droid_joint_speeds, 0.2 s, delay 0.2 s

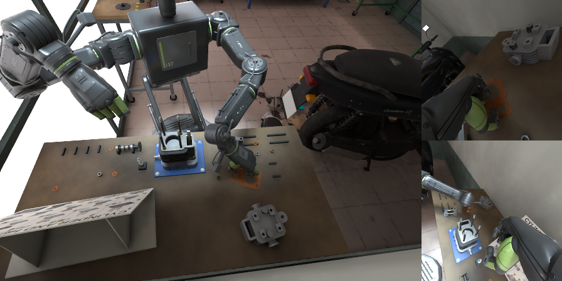R joints 102 69 -57 106 106 -91 29, 406 -271 1098, -10 24 -97, 94 35 -1, 11, tips 18 28 106, 17 66 108, 6 44 74, -10 40 66, -22 39 60. L joints 88 0 -98 58 56 -94 111, 616 31 812, 5 0 -100, -63 -78 -3, 17, tips 17 -25 106, 17 -70 108, 6 -44 74, -10 -40 66, -21 -39 60. Torso joints 297. Base. Camera 829 -229 1498, -48 27 -83, 44 90 3

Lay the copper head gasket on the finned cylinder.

[0.00, 0.00, 0.00, 0.00, 0.00, 0.00, 0.00, 0.88, 0.000, 0.000, 0.000, 0.000, 0.000, 0.000, 0.000, 0.000, 0.000, 0.000, 0.000, 0.000, 0.000, 0.000, 0.000, -0.04, 0.00, -0.01, -0.01, -0.02, 0.03, 0.01, 0.82, 0.000, 0.000, 0.000, 0.000, 0.000, 0.000, 0.000, 0.000, 0.000, 0.000, 0.000, 0.000, 0.000, 0.000, 0.000, 0.000, 0.000, 0.000, 0.00]
